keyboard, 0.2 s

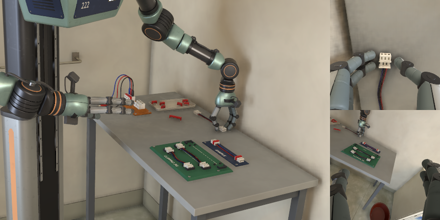R -111 456 1213, 78 29 56, 62 -45 -64, 126, tips 0 -75 146, 12 74 147, -12 74 147. L 272 719 1820, 0 100 0, -88 0 -48, 34, tips 0 26 145, 12 -25 146, -12 -25 146. Base. Camera 736, 2 34 94, 100 -6 0

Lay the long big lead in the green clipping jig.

L> a1 f1
